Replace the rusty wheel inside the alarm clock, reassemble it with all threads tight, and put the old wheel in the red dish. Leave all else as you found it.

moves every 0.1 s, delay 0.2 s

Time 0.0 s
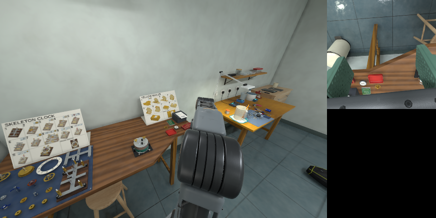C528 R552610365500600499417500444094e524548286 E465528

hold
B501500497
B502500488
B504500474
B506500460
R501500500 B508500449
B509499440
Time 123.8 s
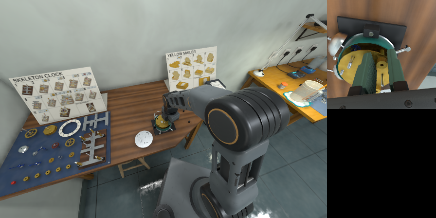C552 R514650339499600500548500412020e539547278 E517552

R500500500500557500500
R500500500499558500500
R500500500499558500500
R500500500500558500500
R500500500500557500500
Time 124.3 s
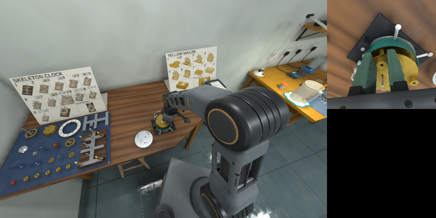C552 R514650339500600500449500414020e540547278 E517552

R500500500500557501500
R500500500500558501500
R500499500499558500500
R500499500499554500480
R500500500500535500500
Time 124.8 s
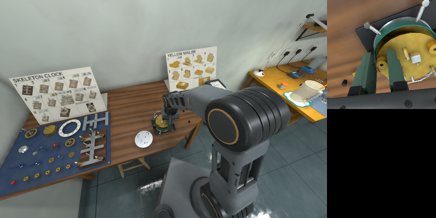C552 R514650339500600500400500500020e539547278 E517552

hold
R500500500500502500500
hold
hold
R500500500500496500500
R500500500500477500500
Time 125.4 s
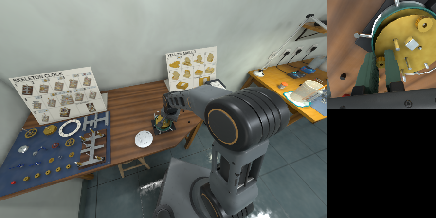C552 R514650339500600500408500540014e539547278 E517552

R500500500500456500500
R500500500500445500500
R500500500500442500500
R500500500501442500500
R500500500501442500500
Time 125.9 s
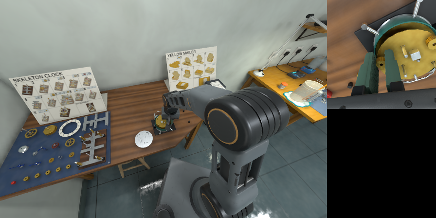C552 R514650339500600500400500500014e539547278 E517552

R501500500500443500500
R501500500500443500500
R501500500501442500500
R501500500501442499500
R501500500501442499500
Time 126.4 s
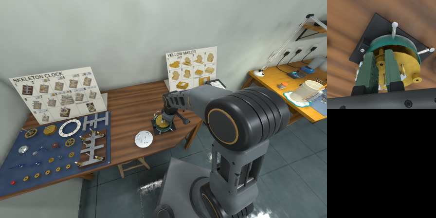C552 R514650339499600500458499409014e540547278 E517552

R501500500501442499500
R501500500501442500500
R501500501501442500500
R501500501501443500500
R501500501501443500500
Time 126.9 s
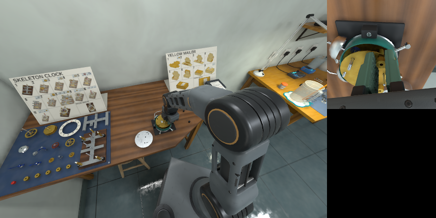C552 R514650339500600500557500418014e540546278 E517552

R501500501501442500500
R500500501501446500500
R500499501501465500500
R500497501
R500497501500498500500
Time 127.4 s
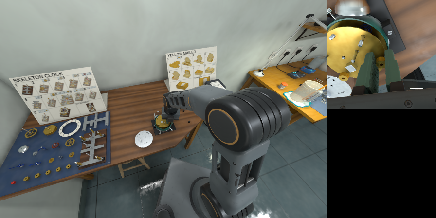C552 R514650339500600500600500506014e540546278 E517552

hold
hold
R502490501500512500500
R504480502500525500500
R512477505500541500500
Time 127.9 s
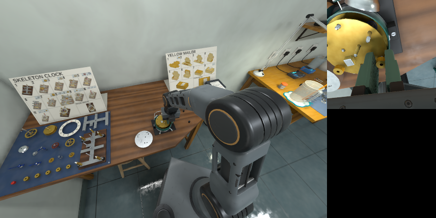C552 R514650339500600500598500518014e540546278 E517552

R519483508500552500500
R524491511500558500500
R526499512499559500500
R525508512499560500500
R523515511500560500500
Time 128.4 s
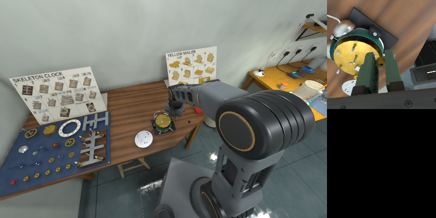C552 R521641342500600500584501446014e543544274 E517552

R519521509500560499500
R516525507500560500500
R512528506500560500500
R508528504500559500500
R504527502500556500500
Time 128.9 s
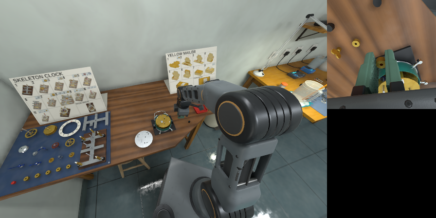C552 R532648347500600500503500400014e545547281 E517552

R503526501500550500500
R502521501500533500500
R501516500500517500500
R500509500
hold
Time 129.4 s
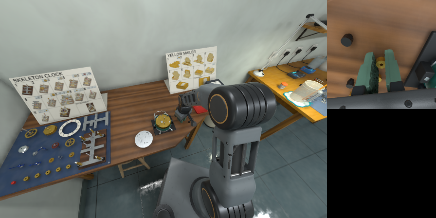C552 R535663348500600500418500443014e545552290 E517552

hold
R500500500500500500500
hold
hold
hold
R500500500500500500510
R500500500500500500506
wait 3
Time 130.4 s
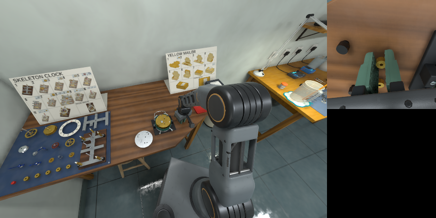C552 R535665348500600500415500448014e545553291 E517552

hold
R500499500
R500491500500505500500
R500480500500512501500
R497468499500529501500
R494461497500546500500
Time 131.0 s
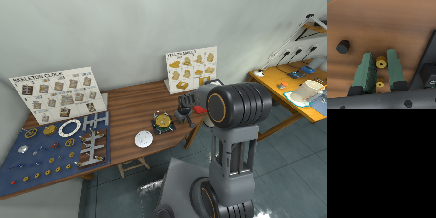C552 R535664348500600500413500450020e545552290 E517552

R489460495499556500500
R483462493499559501500
R476469491499560501500
R469475488500560500500
R464483486500559500500
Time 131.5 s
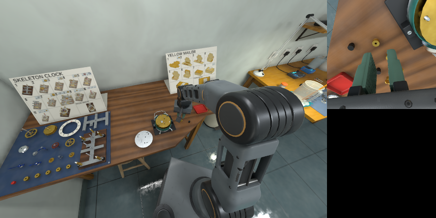C552 R532647347500600500401500516020e545546279 E517552

R462491485499559501500
R461499485499560501500
R461505485499560501500
R464510485500557500500
R468514487500552500500
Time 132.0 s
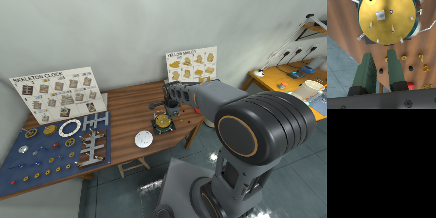C552 R512637340500600500476500597020e541544272 E517552

R477515491500541501500
R486514495500529501500
R495508498500516501500
hold
R500500500
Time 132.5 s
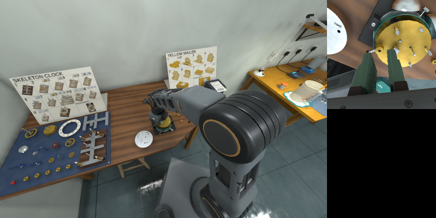C552 R498644334500600500555500584020e535546274 E517552

R500500500500500500500
hold
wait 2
R500502500501500499500
R500504500502500497500
R500506500503500496500
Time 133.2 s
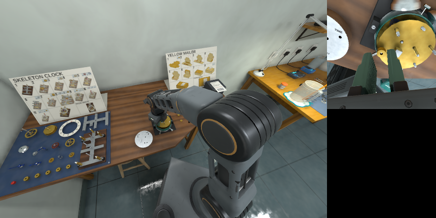C552 R498645334500600500559500581020e535546275 E517552

R500506500503500496500
R501506500503500496500
R500505500503500496500
R500505500503500496500
R500506500
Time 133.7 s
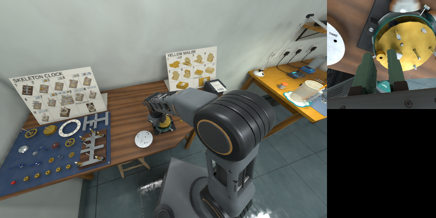C552 R498647334506600505559493580020e533547275 E517552

R500506500
R500506500
R500505500
R500500500
hold
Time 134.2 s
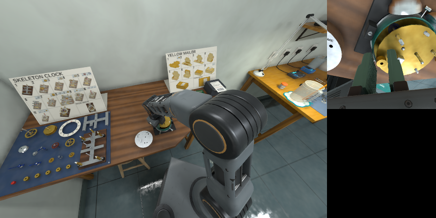C552 R498650334510599507559488580020e532548276 E517552

hold
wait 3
R501499500
R501499500500500500480
hold
hold
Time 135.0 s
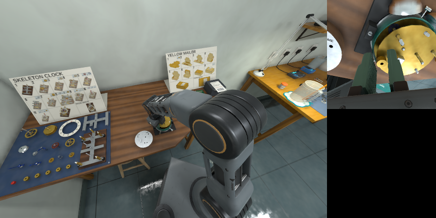C552 R498650334510599507559488580020e532548276 E517552

hold
hold
hold
R500499500500496500500
R500499500498475498500
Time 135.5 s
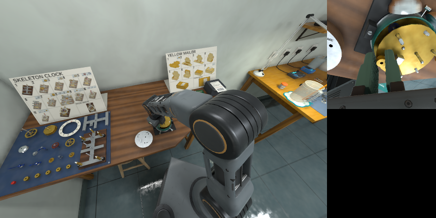C552 R498650334510599507559488580014e532548276 E517552

R500499500495453496500
R500499500494441495500
R500500500494438495500
R500500500494437496500
R500500500494438496500
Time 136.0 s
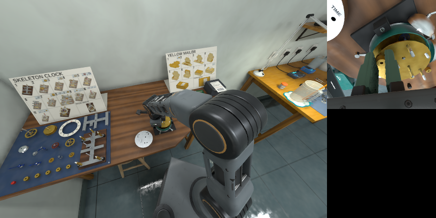C552 R498650334510599507496493600014e532548276 E517552

R500500500494438495500
R500500500494438495500
R500500500494438495500
R500500500494438495500
R500500500494437494500
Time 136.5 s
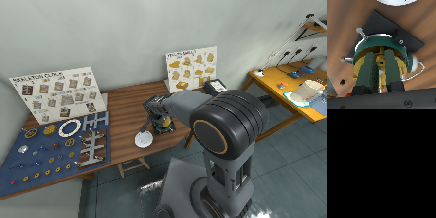C552 R498650334509599507408506540014e532547276 E517552

R500500500494438494500
R500500500494438495500
R500501500494438495500
R500501500495437495500
R500501500495437495500
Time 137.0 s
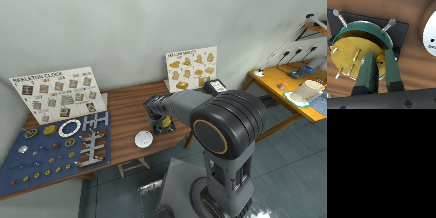C552 R498650334509599507425511435014e532547276 E517552

R500501500495438495500
R500501500494438495500
R500501500494438495500
R500501500494438495500
R500501500494438495500
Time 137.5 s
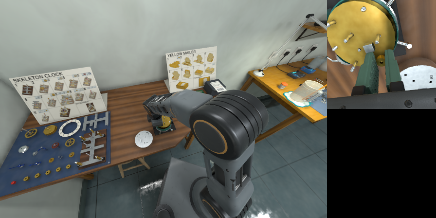C552 R498650334510599507527504404014e532547276 E517552

R500500500494437495500
R500500500494437495500
R500500500494438495500
R500500500494438495500
R500501500495442495510
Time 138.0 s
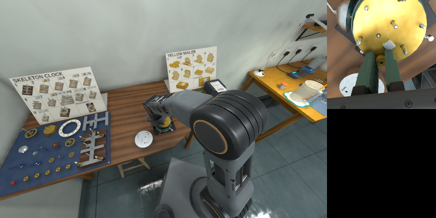C552 R498650334509599507598492483014e532547276 E517552

R500501500497462497506
R500501500498485498500
hold
R500500501501504500500
R500500500503525502500
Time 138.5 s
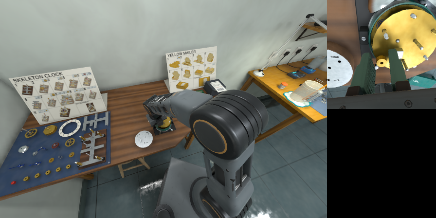C552 R498650334510599507587488548020e532547276 E517552

R500499500504548504500
R500499500505560504500
R501500500506562504500
R500500500506562505500
R500500500506562505500
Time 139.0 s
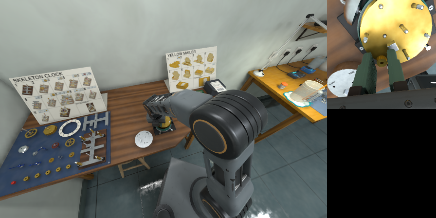C552 R498650334510599507598491482020e532548276 E517552

R500500500506562505500
R500500500506562505500
R500500500506563505500
R500500500505563505500
R500500500505562505500
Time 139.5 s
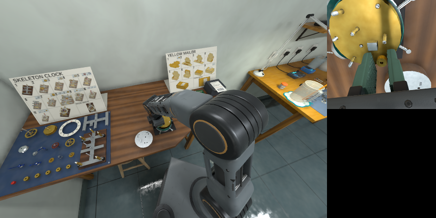C552 R498650334509599508527505404020e532547276 E517552

R500500500505562505500
R501500500506562504500
R501500500506562504500
R500500500506562505500
R500500500506562505500
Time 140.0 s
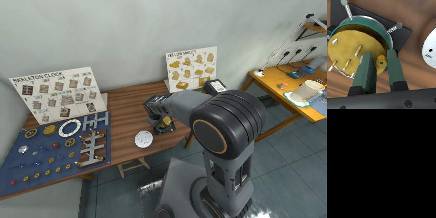C552 R498650334510599507433512427020e532548276 E517552

R500500500506562505500
R500500500506562505500
R500500500506563505500
R500500500505563505500
R500500500505562505500
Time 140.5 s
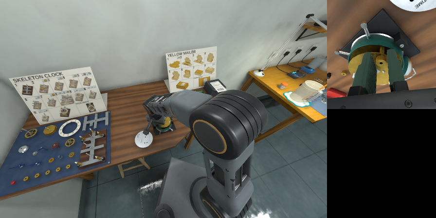C552 R498650334510599508408506539020e532548276 E517552

R500500500506562505500
R500500500506562505500
R500499499506562505500
R500499500506562505500
R500500500506558504500
